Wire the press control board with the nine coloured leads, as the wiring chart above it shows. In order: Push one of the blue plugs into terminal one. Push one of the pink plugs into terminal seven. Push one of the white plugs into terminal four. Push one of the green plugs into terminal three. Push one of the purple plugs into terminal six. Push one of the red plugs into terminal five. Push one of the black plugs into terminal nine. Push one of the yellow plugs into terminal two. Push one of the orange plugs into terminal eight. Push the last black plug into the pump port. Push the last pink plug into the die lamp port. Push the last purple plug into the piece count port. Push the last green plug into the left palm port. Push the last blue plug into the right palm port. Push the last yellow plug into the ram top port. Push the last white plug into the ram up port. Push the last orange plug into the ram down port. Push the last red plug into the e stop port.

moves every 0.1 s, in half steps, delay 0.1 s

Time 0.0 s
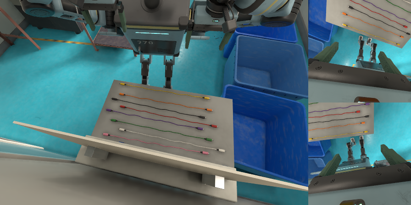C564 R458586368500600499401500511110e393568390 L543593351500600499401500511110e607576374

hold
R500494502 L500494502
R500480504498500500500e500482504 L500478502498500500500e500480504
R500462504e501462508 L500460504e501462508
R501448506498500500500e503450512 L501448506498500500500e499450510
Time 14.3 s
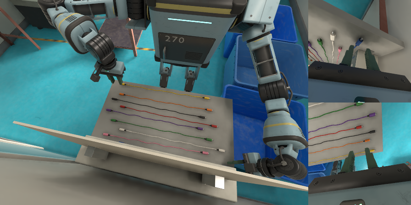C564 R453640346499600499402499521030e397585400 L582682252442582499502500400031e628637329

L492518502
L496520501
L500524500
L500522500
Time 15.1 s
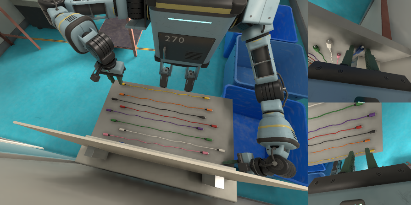C564 R453640346499600499402499521030e397585400 L581689253442582500501500400031e625639329

hold
L500504500500500500469
hold
hold
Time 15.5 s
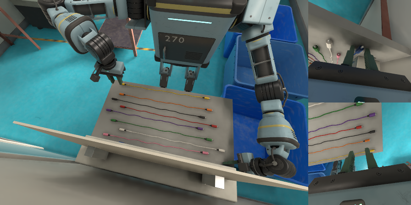C564 R453640346499600499402499521030e397585400 L581689253442581499501500400020e626639329

hold
L501502504
L506482511
L513456522e532508517
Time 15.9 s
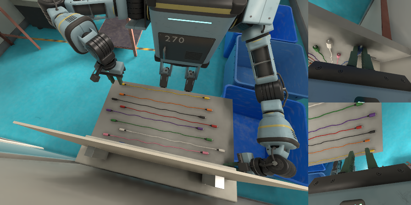C564 R453640346499600499402499521030e397585400 L581689253442582500501500400012e626639329

L517432539500502500500e549508526
L517424558500506500500e559506534
L514428575500508500500
L510436584502510500500
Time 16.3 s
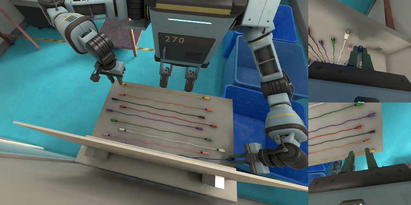C564 R453640346499600499402499521030e397585400 L584674263443582500499499400012e636641335

L507442589502512500500
L508444590502512502500
L508446590502512502500
L506446591502510502500e543492540
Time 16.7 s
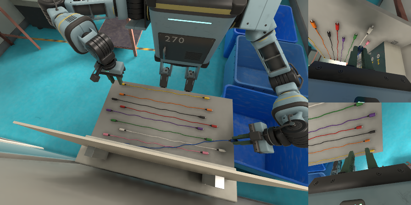C564 R453640346499600499402499521030e397585400 L586662282443582505491500400012e649640345

L506446593502510500500e541490538
L506446591502512500500
L508446590502512502500
L507446589500510502500
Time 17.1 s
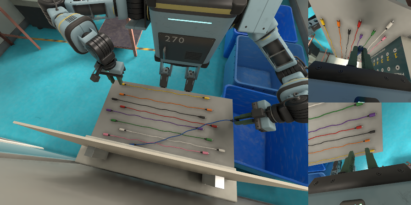C564 R453640346499600499402499521030e397585400 L587650302444582509484500401012e658638353

L506456572500508502500
L503468551502506502500
L502482526502504500500
hold
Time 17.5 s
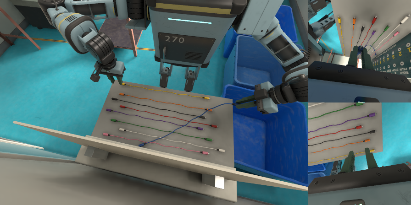C564 R453640346499600499402499521030e397585400 L588642315444582512479500402012e665633359

hold
hold
hold
hold
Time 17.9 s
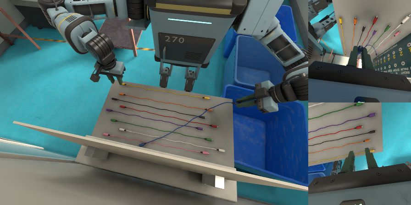C564 R453640346499600499402499521030e397585400 L589642316444582512478500402012e666632359

hold
L500500498
hold
hold
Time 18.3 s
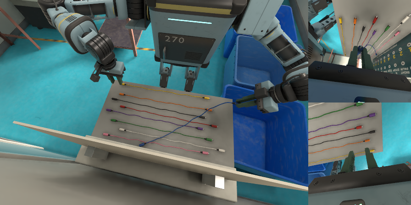C564 R453640346499600499402499521030e397585400 L589642315444582512478500402012e666632359

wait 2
L524500507
L544500513
L533500511
hold
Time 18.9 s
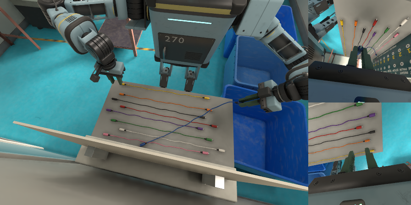C564 R453640346499600499402499521030e397585400 L593642317444582512479500402012e669630363

hold
hold
hold
hold
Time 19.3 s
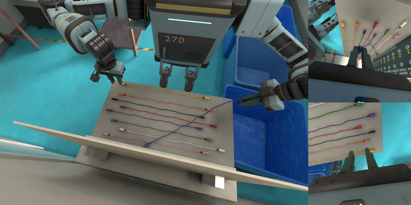C564 R453640346499600499402499521030e397585400 L594642317444582512478500402012e670630364

L496504480500502502500
L489510457
L482516436500502500500
L477518425500504500500
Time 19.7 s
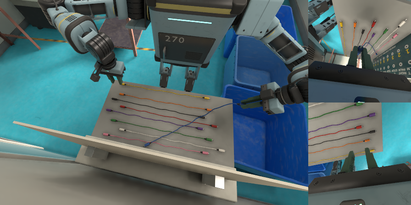C564 R453640346499600499402499521030e397585400 L593643313444582513477500403012e667631361

L477518421500506500500e454506438
L479520421498506498500e456498440
L480520420498506498500
L479520421498504500500
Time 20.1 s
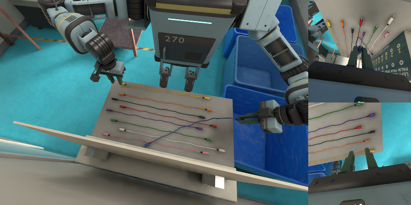C564 R453640346499600499402499521030e397585400 L589647296445582516473501404012e657633347

L476518419498504500500e452486447
L478520419500506500500e451476445
L480518418498506500500e441480447
L478522419498504500500
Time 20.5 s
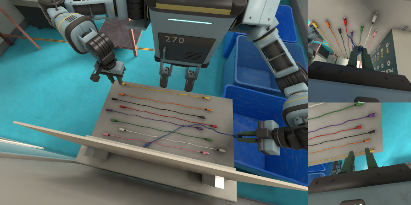C564 R453640346499600499402499521030e397585400 L584651279445582519469501405012e646630335

L480524420498504500500
L484534426500504500500
L498552443498504500500
L511570465498506498500
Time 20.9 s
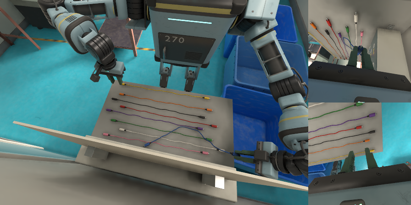C564 R453640346499600499402499521030e397585400 L580656262446581521465501406012e631626324

L521578485498506498500
L524580497498506500500
L525584501500504500500
L519582502500504500500
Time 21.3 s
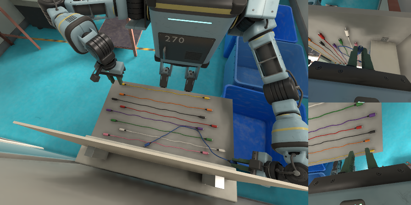C564 R453640346499600499402499521030e397585400 L583672258447582523460500408012e624626322

R500500500 L509566502
L504548499
L502528500
L500514500
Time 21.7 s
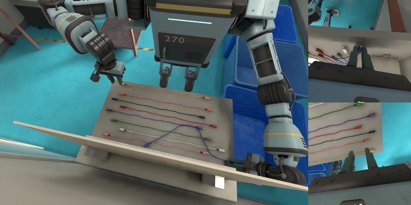C564 R453640346499600499402499521030e397585400 L586687258447582524459500409012e619628321

hold
hold
hold
L500500500500500500518
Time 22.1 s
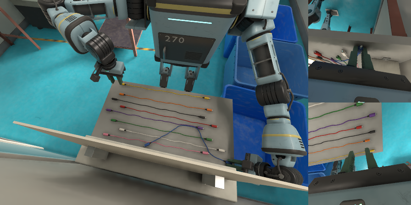C564 R453640346499600499402499521030e397585400 L586689258448582524459500409012e618628321

hold
hold
hold
R506506489498502500506 L500486500
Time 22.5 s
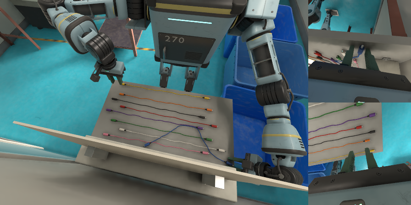C564 R453640346499600499402499521030e397585400 L586689258448582524459500409030e618628321

R517518468493508504500 L500462500
R528532443488514509500 L501438506
R539544424482520512500 L501418514
R543548417480524513500 L501416531
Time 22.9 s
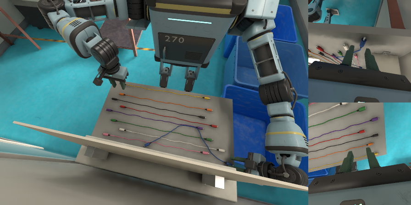C564 R456644339496600495404498526036e400585393 L586681259448582523459500409030e623628322

R543546415480524511500e546504410 L499424551e563516533
R542546413478524511500 L501436569
R542546413478524513500 L502448582
R543548415478524513500 L502464582
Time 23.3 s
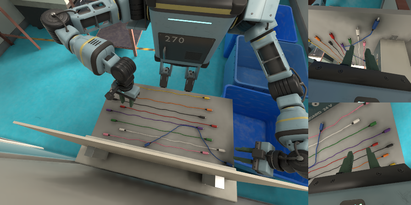C564 R466654321486597482410495544036e410587373 L586665269448582523459499409030e637630329

R542548413478524513500 L500482566502502502500
R542548413478524513500 L499492543
R542550413478524513500 L498498521
R541550415478524513500
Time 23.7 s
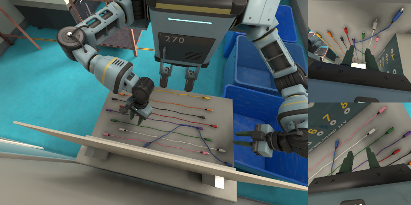C564 R476665302472592471420495560036e426593356 L586659283448582523458500409030e648633338

R539554418478524513500
R536554429480520511500
R525546447485512507500
R515532468493506504500
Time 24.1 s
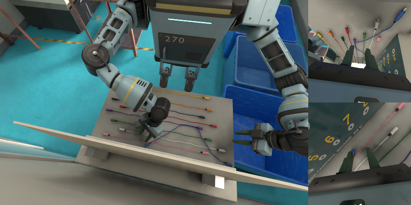C564 R485676285459584464432498573036e446603345 L586659283448582524458500409030e648633338

R505516487
hold
hold
hold
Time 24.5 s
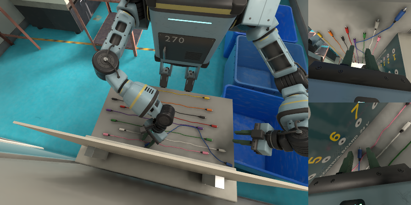C564 R487680281457582462434500575036e451606343 L586659283448582524458500409030e648633338

hold
R494506493500488500496
R489510488500476500500
R485512487500472500500
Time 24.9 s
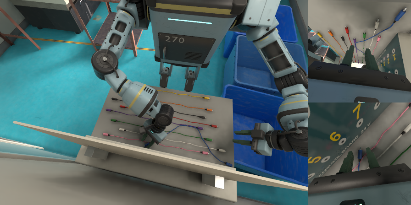C564 R486681280459582460429500571032e450606344 L586659283448582524458500409030e648633338

R487512488500474500500
R490516494500482500500
R495518497
R498522498
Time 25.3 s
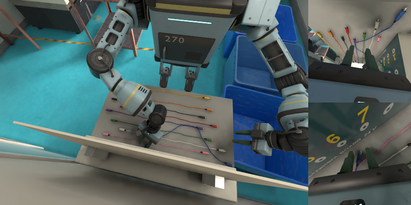C564 R484685279466582454419500558032e445606346 L586659283448582524458500409030e648633338

R500524500
R500522500
R500518500
hold
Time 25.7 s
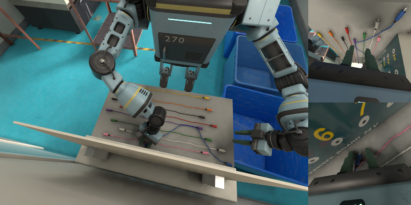C564 R484689278466582454419500559032e446609346 L586659283448582524458500409030e648633338

hold
hold
hold
R517504511
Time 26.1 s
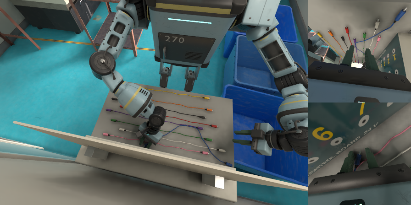C564 R484689278466582453419500559032e446609346 L586659283448582524458500409030e648633338

R533500519
R531502518
R516502509500500500500
hold
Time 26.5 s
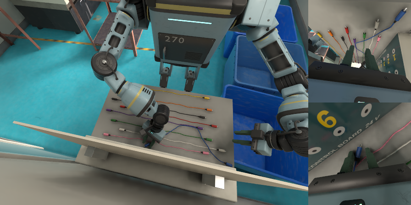C564 R488689281466582453419500559032e448610345 L586659283448582524458500409030e648633338

R502504502
R500504502502500500468
hold
hold
